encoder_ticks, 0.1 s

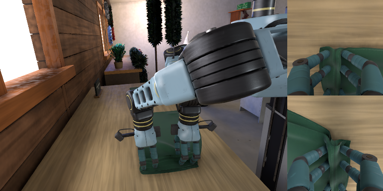R joints 78 -14 -104 85 75 -78 0, 306 155 19, 6 1 -100, -22 98 0, 22, tips 18 -21 130, 19 17 129, -19 17 130, -19 -18 130. L joints 92 45 -116 106 -92 66 -17, 427 181 18, -6 -2 -100, 22 -98 0, 22, tips 18 21 130, 19 -18 130, -19 -17 129, -19 18 130. Torso joints 683. Base. Camera 359 672 412, 13 -94 -31, -99 -12 -6
2931,1889,860,3012,2900,1162,2044,22,18,-21,130,19,17,129,-19,17,130,-19,-18,130,3096,2565,725,3254,998,2804,1852,22,18,21,130,19,-18,130,-19,-17,129,-19,18,130,683,0,0,2048

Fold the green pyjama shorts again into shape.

2928,1890,856,3012,2897,1165,2045,27,18,-23,131,19,23,130,-19,23,131,-19,-23,131,3091,2561,724,3247,1000,2803,1849,28,18,24,131,19,-23,131,-19,-23,131,-19,23,131,682,0,0,2048
